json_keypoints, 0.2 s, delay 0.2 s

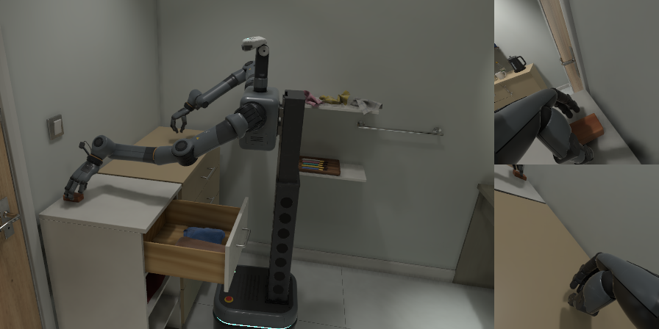R 523 -350 1037, 0 1 -100, 94 33 1, 8, tips 17 35 123, 25 59 124, 6 59 124, -14 59 120. L 766 404 988, 34 -3 -94, -10 -99 0, 66, tips 17 -6 124, 27 -88 125, 6 -87 125, -13 -40 67. Base. Camera -30 1776 1735, 6 -92 -38, -99 -9 5
{"right": {"points": [522.8, -351.4, 1157.1, 510.0, -354.9, 1037.0, 536.1, -345.6, 1037.2], "thumb": [16.8, 34.9, 123.3], "index": [24.6, 59.0, 124.2], "middle": [5.6, 59.3, 124.3], "ring": [-13.7, 59.1, 120.5]}, "left": {"points": [724.7, 408.4, 1101.1, 761.5, 361.6, 988.4, 770.2, 447.0, 988.5], "thumb": [17.1, -5.6, 123.7], "index": [27.3, -88.4, 125.2], "middle": [5.6, -87.4, 124.7], "ring": [-13.1, -40.4, 66.8]}, "base": [0.0, 0.0, 0.000]}

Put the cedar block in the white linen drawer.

{"right": {"points": [522.9, -351.6, 1156.9, 510.0, -355.0, 1036.8, 536.3, -345.7, 1037.0], "thumb": [16.9, 34.7, 123.3], "index": [24.1, 59.1, 124.2], "middle": [5.6, 59.4, 124.3], "ring": [-14.0, 59.1, 120.4]}, "left": {"points": [726.0, 407.9, 1090.4, 763.3, 366.6, 977.7, 771.0, 441.1, 977.8], "thumb": [17.1, -10.9, 123.7], "index": [27.3, -86.0, 125.2], "middle": [5.6, -84.9, 124.7], "ring": [-13.1, -40.4, 65.8]}, "base": [0.1, 0.1, 0.000]}
